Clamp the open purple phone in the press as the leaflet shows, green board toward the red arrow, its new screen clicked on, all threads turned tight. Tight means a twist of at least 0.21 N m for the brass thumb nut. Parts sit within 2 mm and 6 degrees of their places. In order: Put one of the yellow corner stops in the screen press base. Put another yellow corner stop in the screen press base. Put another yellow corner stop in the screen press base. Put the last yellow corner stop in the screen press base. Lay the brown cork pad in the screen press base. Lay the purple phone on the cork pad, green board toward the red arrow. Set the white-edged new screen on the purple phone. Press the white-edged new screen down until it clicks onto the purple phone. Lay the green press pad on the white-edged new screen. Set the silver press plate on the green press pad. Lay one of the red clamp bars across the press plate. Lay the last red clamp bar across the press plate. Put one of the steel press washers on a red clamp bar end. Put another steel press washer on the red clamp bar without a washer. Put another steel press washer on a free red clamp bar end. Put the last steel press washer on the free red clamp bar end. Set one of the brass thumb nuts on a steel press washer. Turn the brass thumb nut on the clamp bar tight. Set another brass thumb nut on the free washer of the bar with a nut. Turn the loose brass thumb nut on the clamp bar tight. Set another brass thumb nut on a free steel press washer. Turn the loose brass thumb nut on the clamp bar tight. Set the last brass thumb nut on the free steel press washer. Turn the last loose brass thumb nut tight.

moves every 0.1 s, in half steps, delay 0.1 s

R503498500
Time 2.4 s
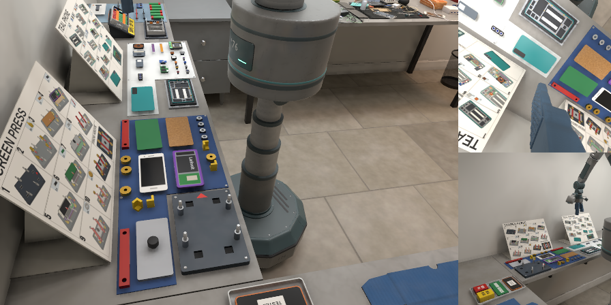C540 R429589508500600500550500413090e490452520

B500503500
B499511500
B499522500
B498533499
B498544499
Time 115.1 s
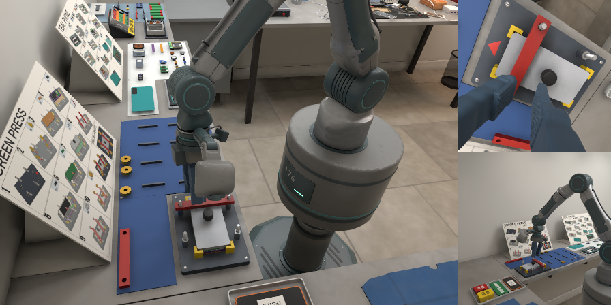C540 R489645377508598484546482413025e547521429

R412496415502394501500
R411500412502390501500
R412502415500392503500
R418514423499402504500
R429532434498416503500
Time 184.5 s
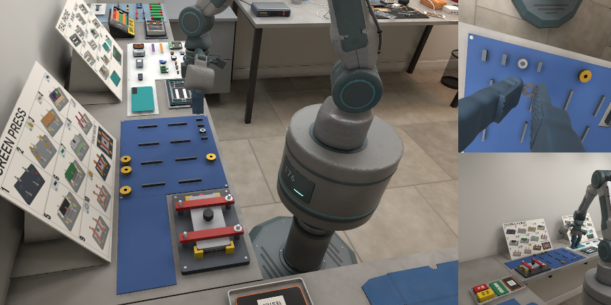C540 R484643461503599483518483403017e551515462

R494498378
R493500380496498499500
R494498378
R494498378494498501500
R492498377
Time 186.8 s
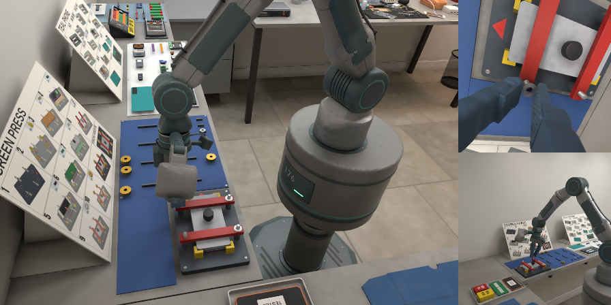C540 R480651379504598479522478405017e539525428

hold
hold
R502500501498500499500
R502504501
R502506501498500499500
R504506501
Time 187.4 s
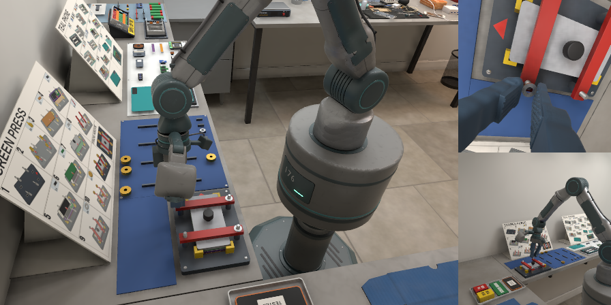C540 R479652380505597478521478405017e539526428

R504508501
R503508500
R500508500
R502510501
hold
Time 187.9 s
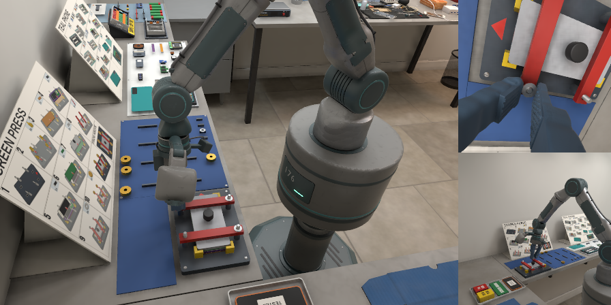C540 R480654379505597478521477405017e537527428

R502500501
hold
hold
R502498501500500500503
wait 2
R503498500
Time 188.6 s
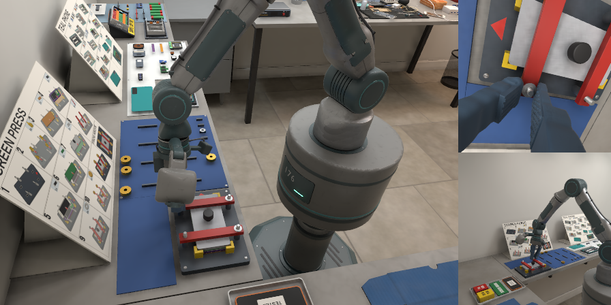C540 R480655379505597478521477405020e537527427

hold
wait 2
R502482501
R502466501
R501440508
R504424521500500500504
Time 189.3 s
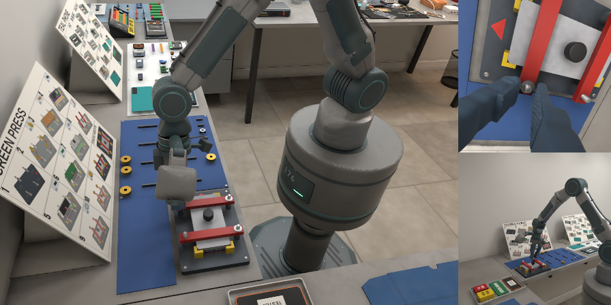C540 R480652379505597478521477405020e539526428

R507428549
R511448580
R513472610503500500500
R515488626
R518498636503500500500
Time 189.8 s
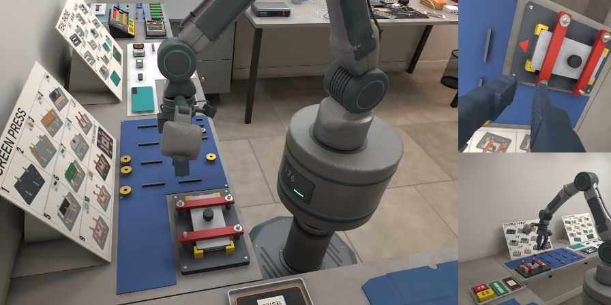C540 R481638395505597478521477405024e548518439

R519500637504500501500
R519500637
R518498636504500501500
R516500638
R518500636506500499500
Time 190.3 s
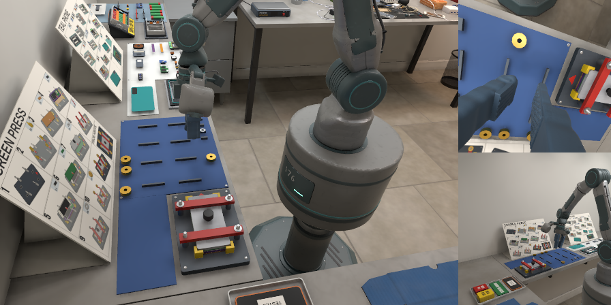C540 R484638429504598479522479405024e554514452

R516504632
R516512622504500501500
R515538598504500501500
R512564568504500501497
R507586536
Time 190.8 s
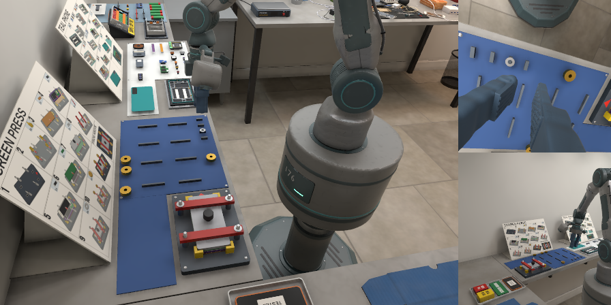C540 R487641461503598481522480404024e554514462

R504592514
R503570502503500500500
R503540500
R503514500
R503504500
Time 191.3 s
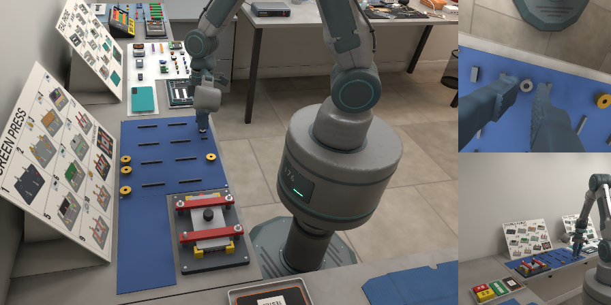C540 R488660466504598482522482404021e541520466

hold
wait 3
R504498498
R502498497
hold
hold
